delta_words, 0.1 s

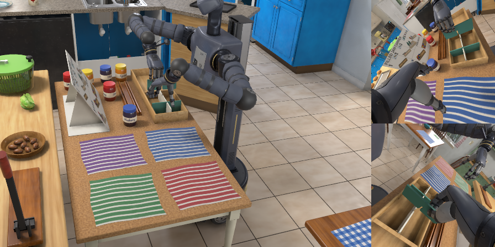R -95 877 1857, 2 100 -3, 44 -4 -90, 0, tips 16 37 124, 21 54 126, 4 51 125, -12 48 122, -28 49 110. L -54 823 1545, 0 100 0, 70 0 -71, 96, tips 15 12 123, 21 -106 124, 4 -106 125, -13 -107 122, -28 -104 102. Base. Camera 1035, 3 52 85, 100 -5 0

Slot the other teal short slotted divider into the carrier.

R right 3 down 18 near 1 ccw 1 open 1t501512496i499492497m501497498r500498499l500501500 L right 0t500500500 B500500500
